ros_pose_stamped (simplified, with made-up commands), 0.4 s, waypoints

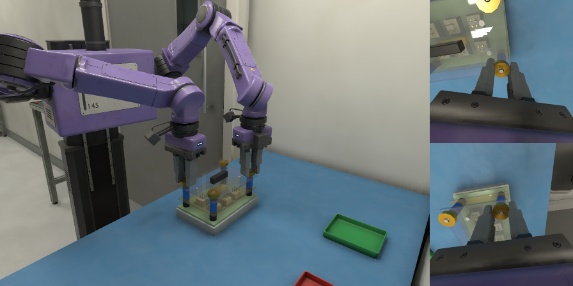R 503 19 111, 0 0 -100, -98 -18 0, 27. L 569 187 110, 0 0 -100, 19 98 0, 25. Base. Camera 1050 -369 457, -70 62 -35, 66 75 1
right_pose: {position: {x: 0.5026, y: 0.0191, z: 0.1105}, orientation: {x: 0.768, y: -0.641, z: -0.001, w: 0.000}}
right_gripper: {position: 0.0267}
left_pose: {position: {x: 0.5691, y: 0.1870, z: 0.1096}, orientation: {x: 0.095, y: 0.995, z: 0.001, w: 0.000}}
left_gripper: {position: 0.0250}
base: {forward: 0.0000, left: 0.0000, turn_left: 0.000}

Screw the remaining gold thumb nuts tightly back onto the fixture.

right_pose: {position: {x: 0.5028, y: 0.0192, z: 0.1104}, orientation: {x: 0.747, y: -0.664, z: -0.001, w: 0.001}}
right_gripper: {position: 0.0000}
left_pose: {position: {x: 0.5693, y: 0.1871, z: 0.1094}, orientation: {x: 0.130, y: 0.992, z: 0.001, w: 0.000}}
left_gripper: {position: 0.0000}
